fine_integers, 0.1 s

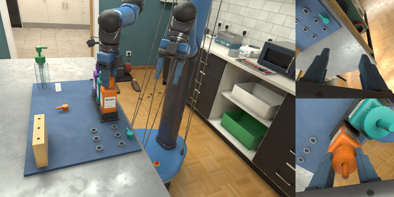R 512 224 177, 0 0 -100, -81 -59 0, 40. L 390 414 254, 35 23 -91, -54 84 0, 56. Base. Camera 830 881 532, -54 -68 -50, -82 57 12
51183,22446,17737,27995,-14190,-6,3985,38968,41391,25380,-7614,26119,1668,5564,0,0,0

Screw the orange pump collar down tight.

51216,22473,17727,23489,-20817,-19,3496,38985,41371,25406,-7614,26120,1667,5564,5,-2,-1
